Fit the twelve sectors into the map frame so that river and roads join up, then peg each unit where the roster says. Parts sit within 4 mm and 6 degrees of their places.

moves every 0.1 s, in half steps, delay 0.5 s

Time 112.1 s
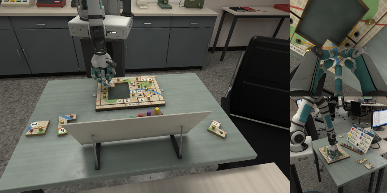C538 R448626445502600499401502510032t500476646i522493647m514519646r486519646l479493646e436468480

R466498447500446500500
R465498449498446501500
R465498449498446501500
R465498449498446501500
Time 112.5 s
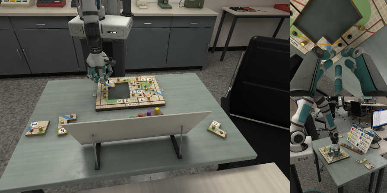C538 R444624438503600499401503484031t500477647i522493647m514519646r486519646l478493647e432468478

R465498449500446500500
R465498449500448500500
R466498447498448501500
R466498447498446501500
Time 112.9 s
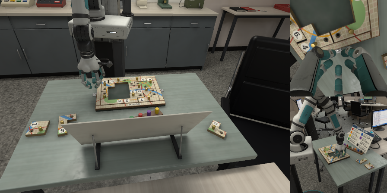C538 R436624426502600500415502447031t500477647i522493647m514519646r486519646l478493647e429471473

R465500449498446501500
R463498447498446501500
R465498449498446501500
R465498449497446500500
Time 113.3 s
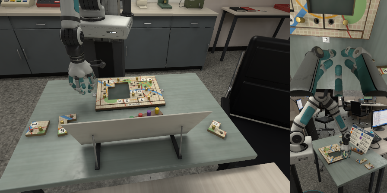C538 R429624415502600501442502418031t500477647i522492647m514519646r486519646l478493647e425475468

R465500449499446498500
R465498449500446500500
R466498447498446501500
R466498447498448501500
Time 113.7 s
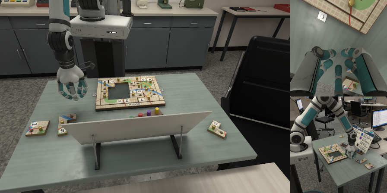C538 R422624403501600501479501402031t500477647i522492647m514519646r486519646l478493647e422479463

R465498449498448501500
R465498449497446500500
R465498449497446500500
R467498449500446500500
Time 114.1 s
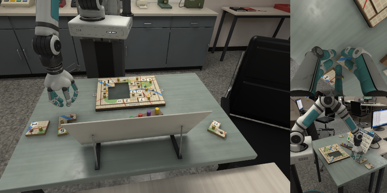C538 R415624392501600501519501402031t500477647i522492647m514519646r486519646l478493647e418484457

R466498447500446500500
R466500450497448500500
R470506458497454500500
R476514465498464501500
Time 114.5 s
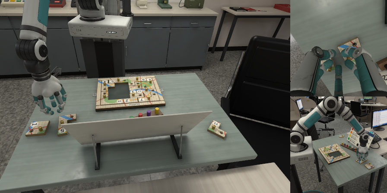C538 R408624380500600501556500417031t500477647i522492647m514519646r486519646l478493647e415490453

R483518477498476501500
R491518489499488498500
R496510498499496498500
R498502501
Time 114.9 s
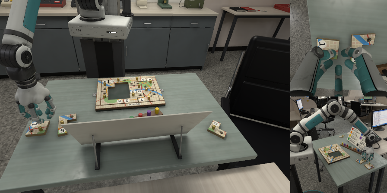C538 R401625369500600500583500444031t500477647i522492647m514519646r486519646l478493647e412498448

hold
hold
R500514500t500503500i498501500m499499500r501499500l502501500
R500528500t500506500i495502500m497496500r503497500l505502500
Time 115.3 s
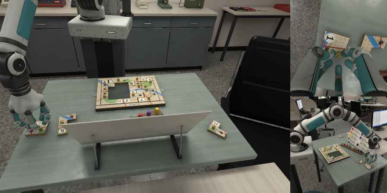C538 R398628366501600500589499453031t500477647i522492647m514519646r486519646l478493647e410503445

R501532502500498500500
R500524503t500506500i494502500m497496500r503496500l505502500
R500514503t500506500i494502500m497496500r503496500l505502500
Rt500506500i494502500m497496500r503496500l505502500
Rt500506500i494502500m497496500r503496500l506502500
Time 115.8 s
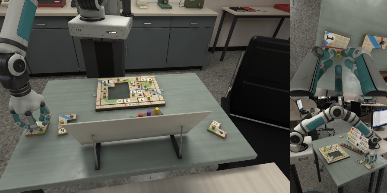C538 R399630366501600500589500453029t500478647i522493647m514518646r486519646l479493647e410505444

Rt500506499i494502499m497496500r503496500l506502499
Rt500503499i494502499m497496500r503496500l506502499
R498498501t500504498i495502497m497496498r502496498l505501498
Rt500510494i487504492m492490492r507490492l512504492
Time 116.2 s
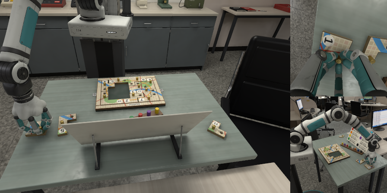C538 R399635366500600500589500454017t500486647i515495647m510514647r490514647l485495647e410507443

Rt500515491i480506486m488484486r511484487l520506486
Rt500517489i478507484m487482484r513482485l522506484
Rt500516490i479507485m487482485r513483486l521506485
R500494503l520506486
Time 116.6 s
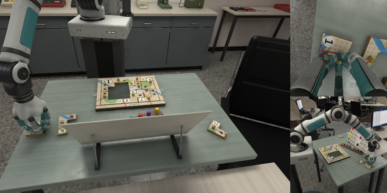C538 R399635366500600500589500454011t500489648i512496648m509512648r492512648l488497648e410507443

R500478503m487483486
R500460503500502500500
R505450506500506500500
R514450514500510500500
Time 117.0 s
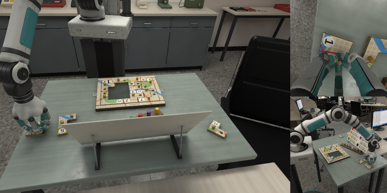C538 R399635365500600500589500454008t500491647i510497647m508510646r492511646l490497646e410507443

R529458525500518500500
R544470536500526500500
R557484546500536500500
R565492552500542500500
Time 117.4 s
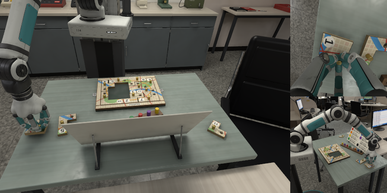C538 R399630366500600500588500453008t500491647i510497647m508510646r492511646l490497646e411502445

R568498555500542500500
R568498555502542499500
R569498557502544499500
R569498557502544499500
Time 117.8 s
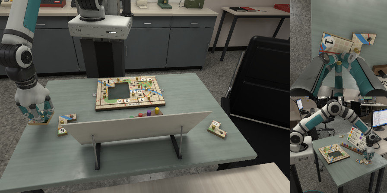C538 R406622371500600499580499440008t500491647i510497647m508510646r492511646l490497646e415493450

R568498555500544500500
R568498555500544500500
R568498555502544499500
R568496555502542499500
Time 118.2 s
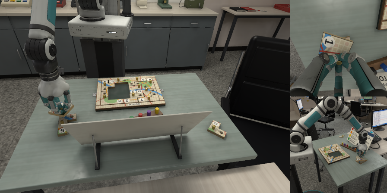C538 R421622383500600500557500418008t500491647i510497647m508510646r492511646l490497646e423486456

R568496555502542499500
R568498555499544498500
R568498555499544498500
R569498557502544499500
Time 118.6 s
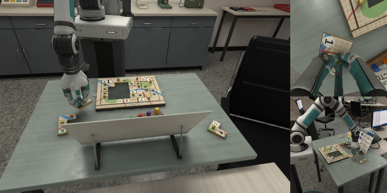C538 R436622395500600499528500404008t500491647i510497647m508510646r492511646l490497646e430481461

R568498555502544499500
R564498554500542500500
R552506546500534500500
R540514535500526497500
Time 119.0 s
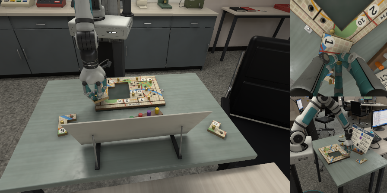C538 R451622406500600499496499400008t500491647i510497647m508510646r492511646l490497646e437477466

R524526522500516497500
R512530511502508499500
R504520505
R500506503
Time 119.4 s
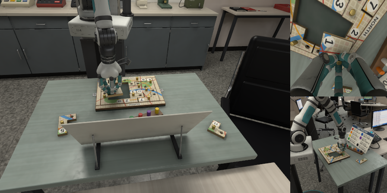C538 R466622418499600499465499406008t500491647i510497647m508510646r492511646l490497646e445475471

R497498503499500498500t500515491i480507486r514484486l520507486
hold
hold
R498502504502500499500
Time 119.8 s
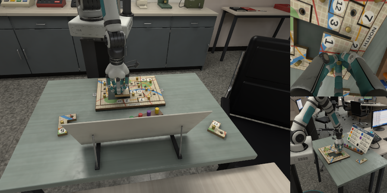C538 R471628421500600500455500410008t500491647i510497647m508510646r492511646l490497646e448478469

R498504507502500496500
R497502505502500496500
hold
R497504503
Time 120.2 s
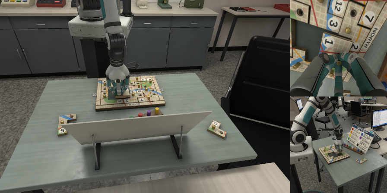C538 R470628422500600500455500411008t500491647i510497647m508510646r493511646l490497646e448478469

R498512504
R498516501
R500512500
R500508500
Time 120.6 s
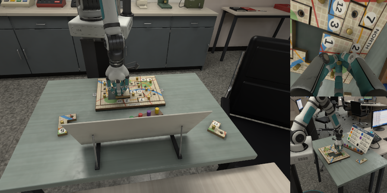C538 R470629422502600501455502411008t500491647i510497647m508510646r493511646l490497646e447479468

R502502499
R502500499
hold
hold
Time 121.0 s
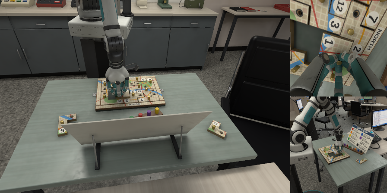C538 R470632422502600501455502411008t500491647i510497647m508510646r493511646l490497646e448481466

R500500500500500500500t500511494i485505490m489487490r511487490l515505490
R500502500t500504498i495502497m496495497r504496497l505502497
Rt500499500i501500500m500501500r500501500l499500500
hold
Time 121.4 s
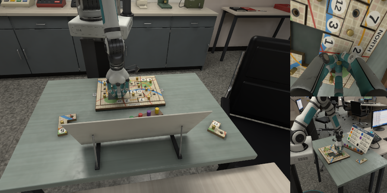C538 R471633422502600501455502411008t500491647i510497647m508510646r493511646l490497646e449481466

R498498501m501501500r500501500
R498496501t500500499i501500499l500500499
R498494501t500498499i503499499m502502499r499502499l498499499
R498488501t500492499i506498499m504505499r496505499l494498499
R497476503t500487499i509497500m506508500r493508499l490496499
R497462503t500490500m504507501r495507501l492497500
R497454503t500496501m502504501r497504501
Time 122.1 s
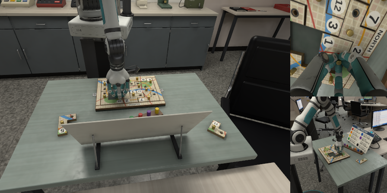C538 R471633422502600502455502411012t500488647i512496647m509512647r491513647l487496647e449481466

R498454504m500500501r500500501
R497470503t500501500m500499500
R498488501
hold
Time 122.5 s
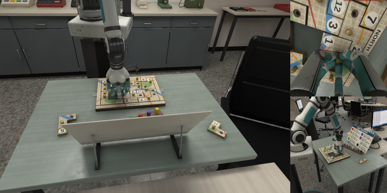C538 R471630422502600501455502411027t500479646i518494646m513517646r487518645l481494646e447479468

hold
hold
B499505500
B496513500
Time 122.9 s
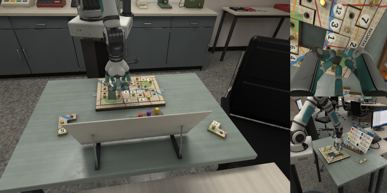C538 R471623422502600501455502411031t500477647i522493646m514519647r486520647l478493646e445475472

B494523500
B492531499
B490538499
B488544499
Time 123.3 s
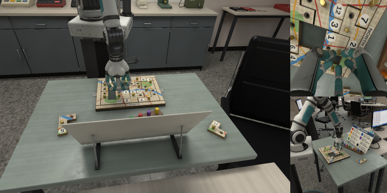C538 R471623422502600501455502411030t500477646i522493646m514518647r486519647l478493646e446475472

B486548500
B486551499
B486551499
B486550499
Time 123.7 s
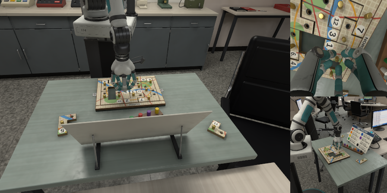C538 R481623424502600501455502411030t500477646i522493646m514518647r486519647l478493646e459475475

B487546500
B489542500
B490536499
B492528499
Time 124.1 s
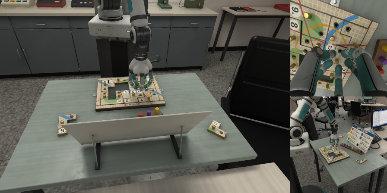C538 R502623429502600501455502411030t500477646i522493646m514518647r486519647l478493646e480475479

R497498503 B495519500
B498510500
hold
hold
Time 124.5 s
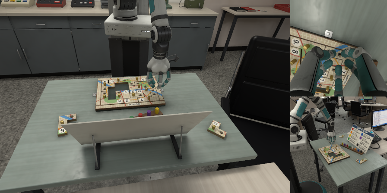C538 R522623433502600501455502411030t500477646i522493646m514518647r486519647l478493646e498475483

hold
hold
hold
hold
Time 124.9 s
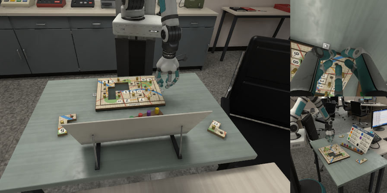C538 R529623434502600501455502411030t500477646i522493646m514518647r486519647l478493646e504475484

hold
R490498498500504500500
R478498492500510500500
R462498483500520500500
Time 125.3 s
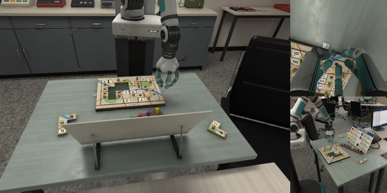C538 R529623434502600501455502411030t500477646i522493646m514518647r486519647l478493646e504475484

R447498474500530500500
R429500466498540501500
R413500459498550501500
R402500452500556500500
